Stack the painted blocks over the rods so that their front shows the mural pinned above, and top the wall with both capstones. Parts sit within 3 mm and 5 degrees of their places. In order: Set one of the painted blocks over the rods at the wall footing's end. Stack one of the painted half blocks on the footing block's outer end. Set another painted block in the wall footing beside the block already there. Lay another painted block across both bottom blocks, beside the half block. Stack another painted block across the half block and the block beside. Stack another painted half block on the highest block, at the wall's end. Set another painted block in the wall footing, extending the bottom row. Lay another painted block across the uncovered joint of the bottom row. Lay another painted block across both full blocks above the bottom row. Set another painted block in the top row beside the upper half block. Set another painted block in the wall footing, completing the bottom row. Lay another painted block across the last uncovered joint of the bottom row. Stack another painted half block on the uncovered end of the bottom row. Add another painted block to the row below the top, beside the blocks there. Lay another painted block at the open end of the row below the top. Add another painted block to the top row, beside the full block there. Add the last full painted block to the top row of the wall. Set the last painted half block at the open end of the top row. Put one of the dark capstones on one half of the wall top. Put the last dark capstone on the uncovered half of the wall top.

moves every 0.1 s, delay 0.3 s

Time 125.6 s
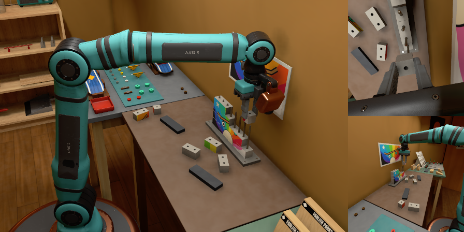C532 R562656498500600500592500539029

R499498500500500500500
R499499500
R499504500499500500500
R498510500
R499512500
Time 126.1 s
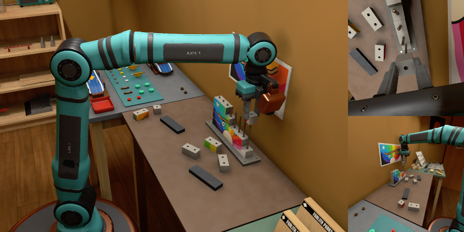C532 R563657498500600500593500538029

R499513500
R499519500
R498527500
R498537500
R498544500
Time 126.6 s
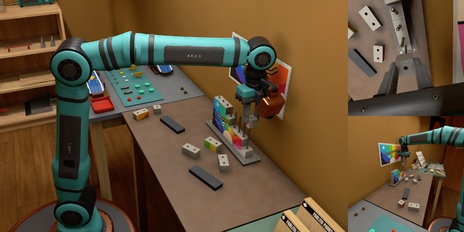C532 R563661498500600499593500538029

R499544500
R498538500
R498525501
R498512501
hold
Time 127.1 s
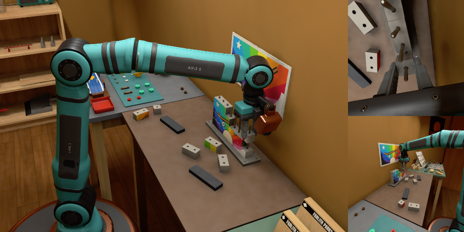C532 R563677498500600499593500538029

R499500500500500500521
R499499500
hold
hold
hold
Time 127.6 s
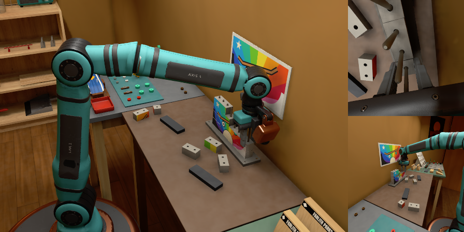C532 R563684498500600499593500538035

hold
R499491501
R499481501
R499463500
R497449500500499499500
R491440502500493499500
R481442504500485500500
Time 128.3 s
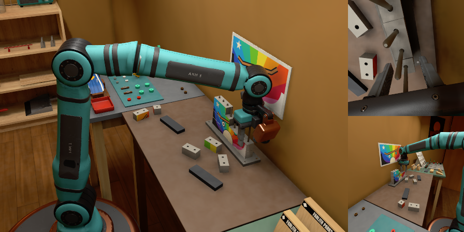C532 R563682498500600499593500538050

R467459504500475501500
R456481503500470501500
R446504503501471500500
R441522503501476500500
R440534504500484500500
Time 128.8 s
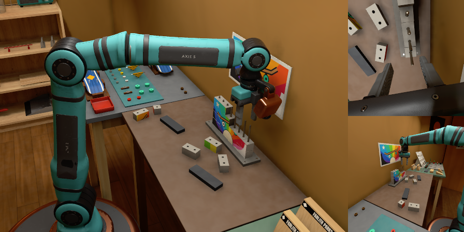C532 R558660499500600499586500551050

R442541505
R445543506500497500500
R449543506
R457538506
R466532505
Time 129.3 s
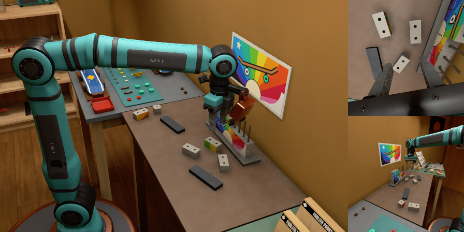C532 R534669500500600500565500576050

R477523504
R486516502
R493508501
hold
R498499500
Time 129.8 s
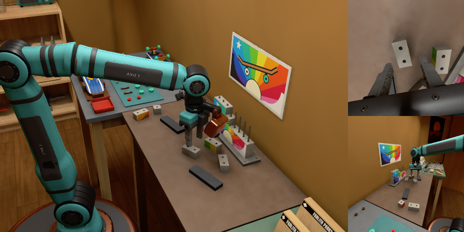C532 R516686503500600500564500577050

hold
hold
R499507500
R499516500
R499520500
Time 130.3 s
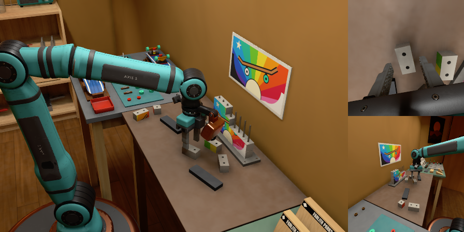C532 R514688503500600500564500577050

R499518500
R499512500
R499507500
hold
hold
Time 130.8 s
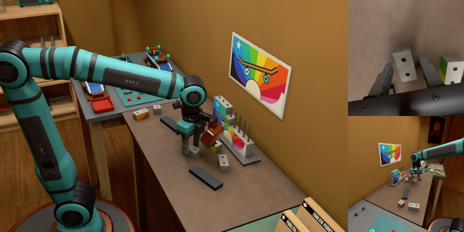C532 R515694503500600500564500577050

hold
R499499500500500500460
R499499500500500500460
R499499499500500500460
R500499499500500500471
hold
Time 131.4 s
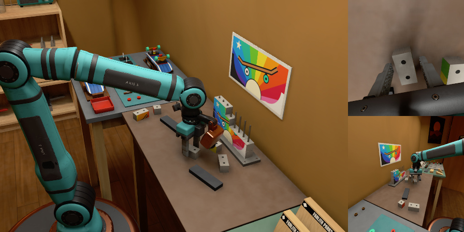C532 R514696503500600500564500577048

R499499500
hold
hold
R500494500500497500500
R502488501500492500500
R507481502500481500500
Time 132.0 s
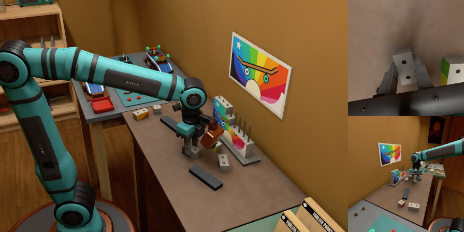C532 R515696503500600500564500577029

R511476503500470500500
R516472503500462500500
R517470504500458500500
R518469505500457500500
R518469505500456500500
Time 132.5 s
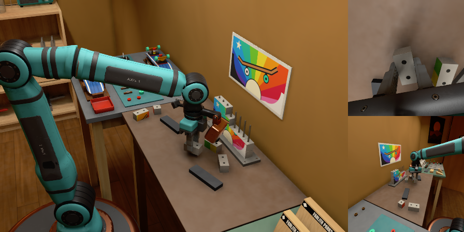C532 R517691504500600500548500588029

R519469505501456500500
R520470505501456500500
R521470506500456500500
R521471507500456500500
R522473507500456500500
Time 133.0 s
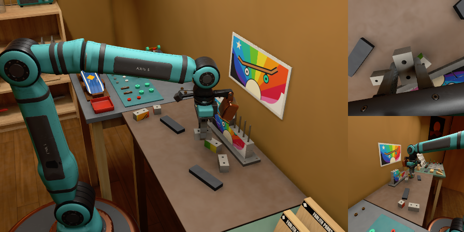C532 R525678506500600500485500599029

R522474507500456500500
R523476508500456500500
R524477509500456500500
R525480509500456500500
R526482509500456500500
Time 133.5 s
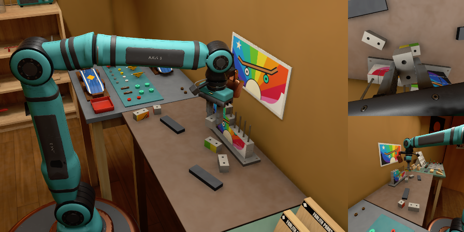C532 R535666509500600500427500568029

R526486509500457500500
R526490509501459500500
R524495509500463500500
R521498508500469500500
R515500506500478500500
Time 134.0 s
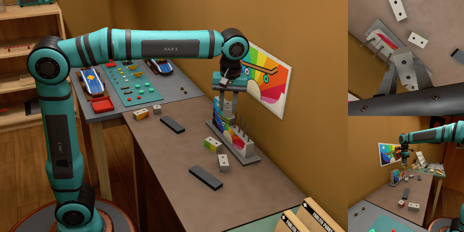C532 R546658512500600500400500508029

R509501504500486500500
R504501502500493500500
R501500501
hold
hold
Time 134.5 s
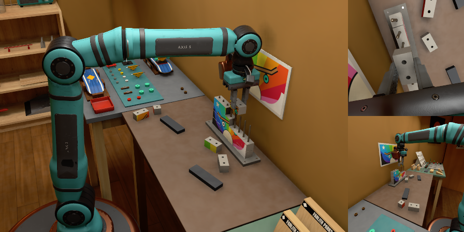C532 R555657515500600500406500465029

R499504500
R499510499501500500500
R499513499
R499513499
R499520499
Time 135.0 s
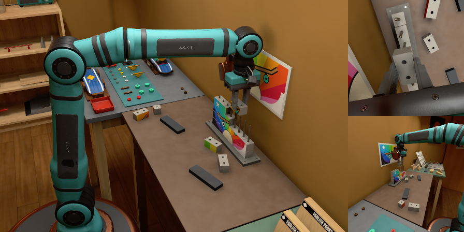C532 R556659516500600500407500463029

R499530500
R498537500
R498537500
R498526501
R498514501
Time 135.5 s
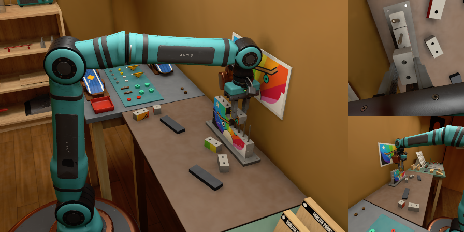C532 R556669515499600501407500463029

hold
R499500501500500499521
R499499501
hold
hold
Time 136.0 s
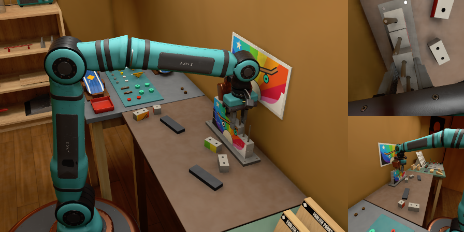C532 R556678515500600501407500463029

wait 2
R499491500
R499482500
R499465500
R497453498500502500500
R491450490500511500500
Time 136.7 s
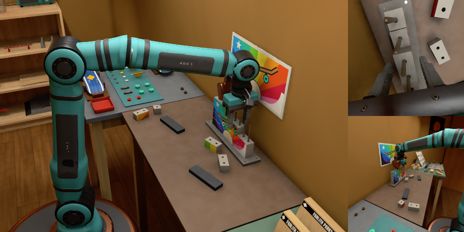C532 R556677515500600501407500463050

R483458479499522500500
R474480467499527500500
R469502459499525500500
R470526456500517500500
R475540457500509500500
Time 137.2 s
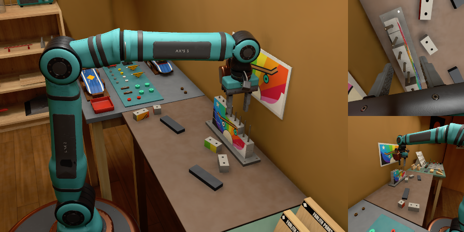C532 R553659511500600500402500478050

R482549462
R487551467
R492547475
R496539482
R498528489
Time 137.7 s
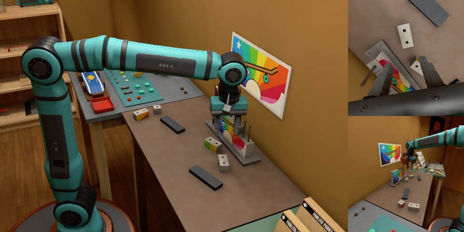C532 R542673493500600501400500498050

R499518494
R499508498
hold
hold
hold
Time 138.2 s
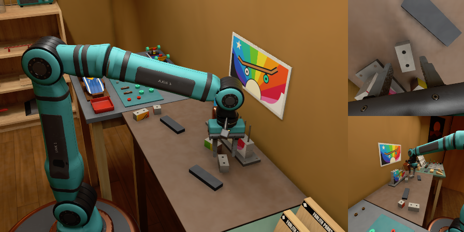C532 R541688486500600500400500498050

R499508500
R499518500
R499523500
R499520500
R498513500
R498507500
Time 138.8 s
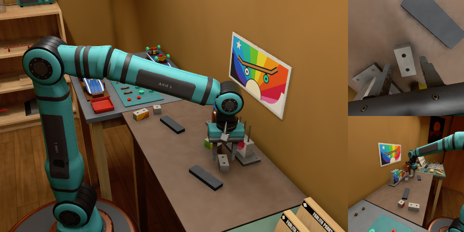C532 R541692486500600500400500498050

hold
hold
R499499501
R499499501500500500460
R499499501500500500460
